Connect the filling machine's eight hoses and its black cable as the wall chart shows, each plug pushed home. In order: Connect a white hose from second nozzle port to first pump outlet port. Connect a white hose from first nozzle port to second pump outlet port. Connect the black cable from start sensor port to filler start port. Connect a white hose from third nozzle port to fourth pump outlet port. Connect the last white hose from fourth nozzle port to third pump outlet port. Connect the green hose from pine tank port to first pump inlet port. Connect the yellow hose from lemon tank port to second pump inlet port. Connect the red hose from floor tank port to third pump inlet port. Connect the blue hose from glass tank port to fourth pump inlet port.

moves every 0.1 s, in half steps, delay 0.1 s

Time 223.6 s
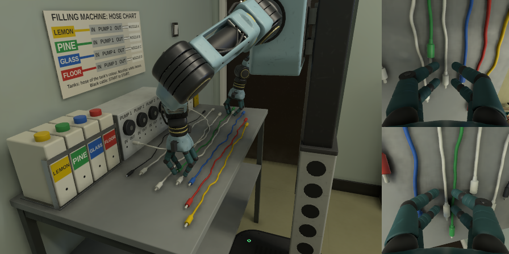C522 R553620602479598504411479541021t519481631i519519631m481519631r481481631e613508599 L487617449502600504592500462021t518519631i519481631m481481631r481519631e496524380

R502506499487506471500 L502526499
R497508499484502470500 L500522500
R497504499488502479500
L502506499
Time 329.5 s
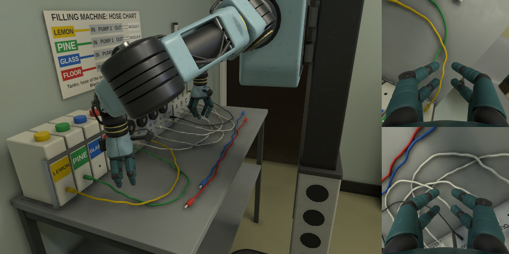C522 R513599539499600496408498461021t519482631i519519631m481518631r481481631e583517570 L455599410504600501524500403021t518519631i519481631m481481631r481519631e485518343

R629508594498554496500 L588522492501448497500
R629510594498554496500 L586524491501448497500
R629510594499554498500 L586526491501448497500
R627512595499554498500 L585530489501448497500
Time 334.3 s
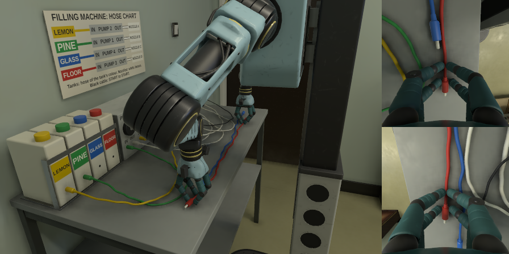C522 R563621571498600495409501541000t519494633i519510632m481515631r481485631e604502565 L497621418503600504584500446001t518508631i519491631m481485631r481514631e488533348

Rt500509496i500488495m500492498r500508498 Lt500494499i500507499
Rt500522487i500469481m500472486r500527486 Lt500496499i500504499
Rt500533476i500455463m500458470r500541470 Lt500484492i500522488m500519492r500481492
Rt500536472i500452456m500456464r500543464 Lt500473482i500538472m500536478r500464478
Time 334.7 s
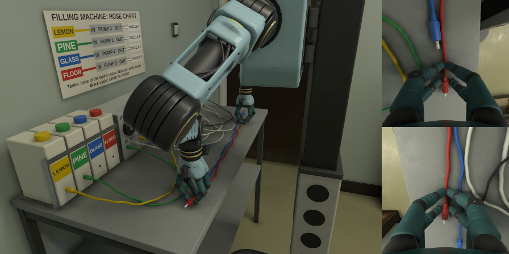C522 R563621571498600495409501541000t519495633i519509633m481513631r481488630e604502565 L497621418503600504584500446000t518507633i519491633m481485631r481514631e488533348

Ri500454457 Lt500465473i500547456m500545464r500456463
Lr500457464
Li500545458
Lt500468475
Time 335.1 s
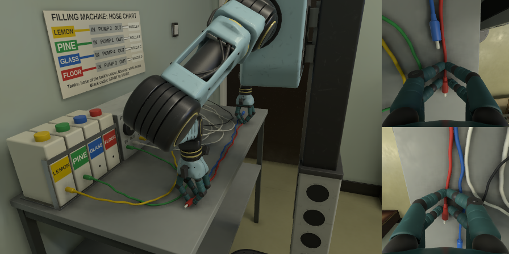C522 R563621571498600495409501541000t519497631i519507632m481512630r481489630e604502565 L497621418503600504584500446000t518505631i519494631m481488630r481511630e488533348

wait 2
R500472500 L498478501
R494442501500498500500 L491452504500504500500
R472412506501490502500 L469428514500512500500
R446402511500480500500 L445418524500520500500
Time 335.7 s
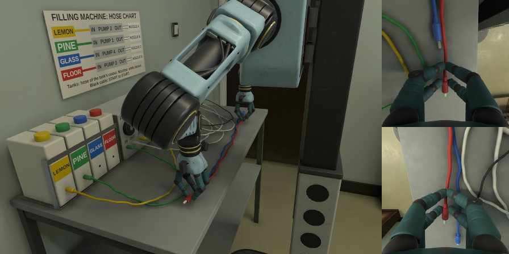C522 R561614571498600495408500539000t519497631i519507632m481512630r481489630e607498563 L496615419503600504583500444000t518505631i519494631m481488630r481511630e487530347

R413408516500468500500 L422420536500528500500
R386424519500460500500 L407426547500534500500
R369446510500452500500 L400436555500542500500
R362462493498448501500 L398448560500546500500
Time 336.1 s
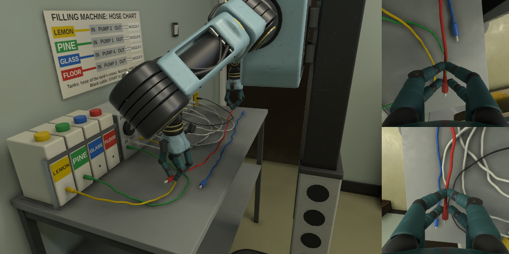C522 R544600574499600495402500519000t519498631i519508632m481512630r481489630e604499565 L481602427504600504571500429000t518505631i519494631m481488630r481511630e481528351

R362476473500444500500 L402464561500550500500
R365488457500444500500t499532475 L409478562500550500500e454506568
R372498443500444500500 L417492560501550502500
R376504432501444502500e396560511 L428500560501550502500
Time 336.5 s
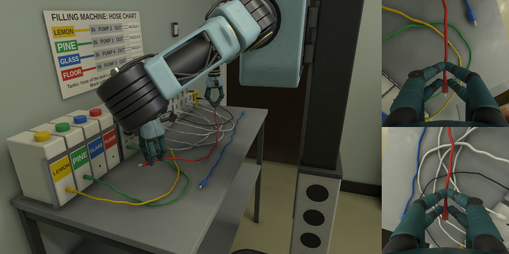C522 R520598568502600494401501485000t519498631i519508632m481512630r481489630e590512569 L464597437505600502547499412000t518504631i519494631m481488630r481511630e473529362

R385506422501442502500e396556502 L439506555501552502500
R391508412501442502500e393550495 L449508553501552502500
R402508401501444502500t500531475 L462510547501552502500
R409508393501444502500 L471510543501552502500
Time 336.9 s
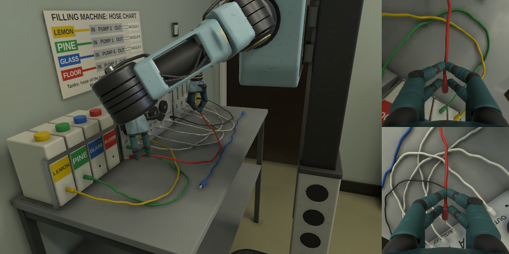C522 R501599554503600495412501453000t518499630i519508632m481512630r481489630e571521569 L455599447506600500518499402000t518504631i519494631m481488630r481511630e468531373

R417508386501444502500 L480510539501550502500
R423508379499444503500 L487512536501550502500
R424510376498444501500 L488516538501550502500
R422514383498444501500 L480520539503550501500
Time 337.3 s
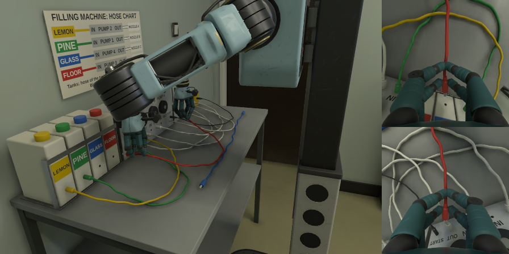C522 R487601534505600496432500426000t519499630i519508632m481512630r481489630e554528563 L451601454505600499487499401000t518504631i519494631m481488630r481511630e466532381

R414528413501450502500 L464532542502546499500
R408544449501456502500e402520432 L449544542500540500500
R417548484501468502500 L448544536500530500500
R436542504499480503500 L456536528501518502500
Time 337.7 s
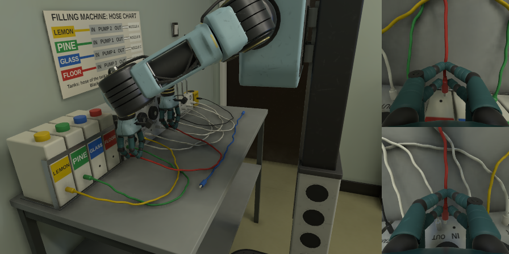C522 R471608523506600497455501411000t519499630i519508632m481512630r481489630e537532552 L444608461506600497463500407000t518504631i519494631m481488630r481511630e466533393

R465524509499490503500 L474520516
L490508507502504504500
R499502503 L500500500
hold
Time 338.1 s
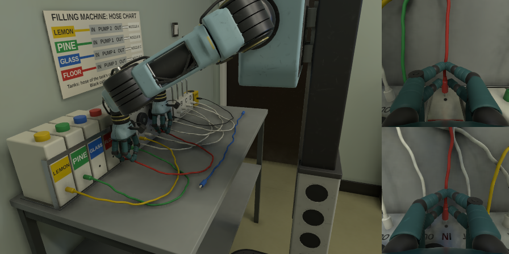C522 R467611524506600497459500409000t519499630i519508632m481512630r481489630e533533549 L440611463505600498459500409000t518504631i519494631m481488630r481511630e466534397

hold
hold
hold
hold
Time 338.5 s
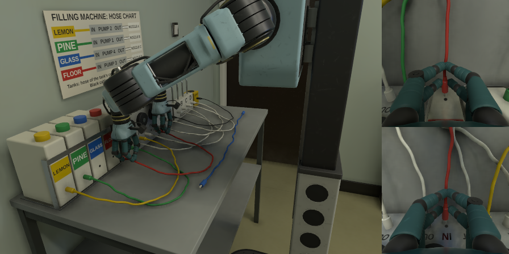C522 R466611524505600497459500409000t519499630i519508632m481512630r481489630e533533548 L440611463505600498459500409000t518504631i519494631m481488630r481511630e466534396

R498500501501494502500 L496500502500498500500
R493502503501490502500 L488502503
R489502505 L486504504
R491500504 L488502503
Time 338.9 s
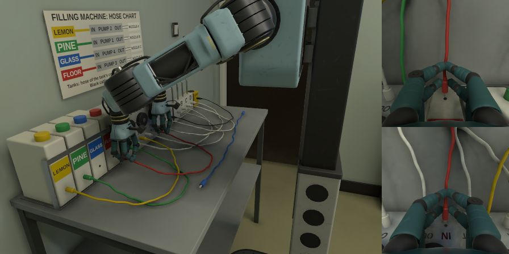C522 R465611525505600498463500407000t519499630i519508632m481512630r481489630e533533548 L438611464505600498460500408000t518504631i519494631m481488630r481511630e466534398

R491498504 L491500504
R493498503 L491498504
R493498503 L491498504
R493498503 L491498504
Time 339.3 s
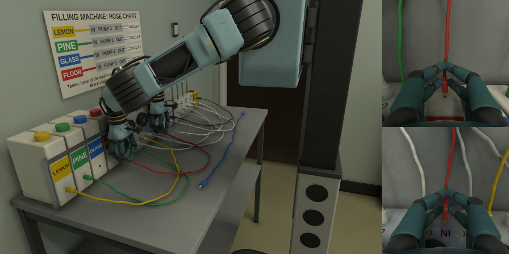C522 R464611525505600498463500407000t519499630i519508632m481512630r481489630e531533547 L437611465505600498460500408000t518504631i519494631m481488630r481511630e466534400

R493498503
hold
hold
hold
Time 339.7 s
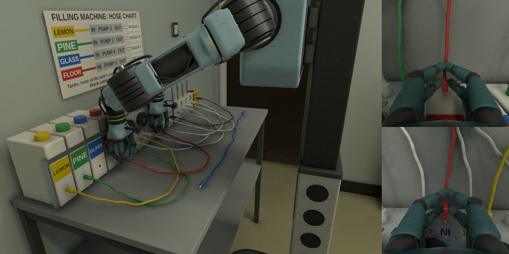C522 R463611525505600498463500407000t519499630i519508632m481512630r481489630e531533546 L436611465505600498460500408000t518504631i519494631m481488630r481511630e467534401

R496498502503500507500 L496498502501500502500
R496498502506500515500 L495498502502500504500
R493498503508500518500 L491498504502500505500
R491498504508500518500 L489498505502500505500
R490498507506500513500 L487498506
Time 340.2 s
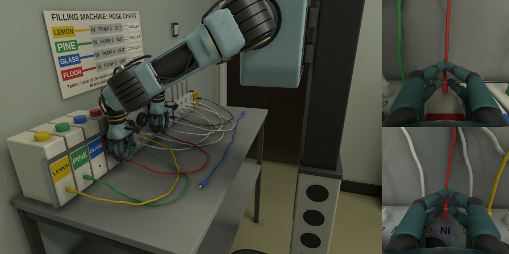C522 R462611526498600501463500407000t519499630i519508632m481512630r481489630e533534548 L436611465503600498460500409000t518504631i519494631m481488630r481511630e467534401

R484496507504500509500 L483496505502500504500
R480496509 L479498507
R476496510 L477498508
hold
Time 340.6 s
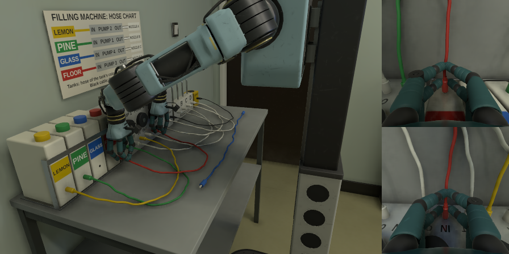C522 R462612526494600503464501407000t519499630i519508632m481512630r481489630e533534548 L435611466502600499460500409000t518504631i519494631m481488630r481511630e467534402

L484500507
hold
hold
hold
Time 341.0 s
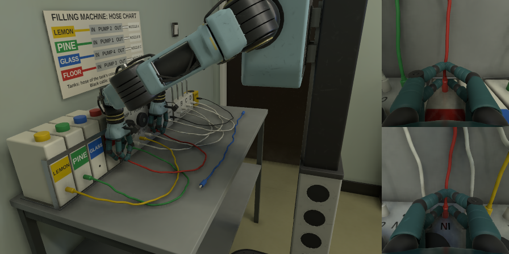C522 R461611526494600503463500407000t519499630i519508632m481512630r481489630e533534547 L434611466502600499459500409000t518504631i519494631m481488630r481511630e467534403

R495498502t500527480i500458463m500460469r500539470 L495500502t500472479i500540464m500540469r500461469
R500498500t500511491i500474482m500475485r500524486 L502500499t500487491i500523484m500525486r500476486
R502498499t500490499i500500496m500498498r500502498 L504500498t500507498i500498497m500503498r500498498
Rt499483501i500511499m500507501r500493501 Lt500514500i500487500m500494501r500507501
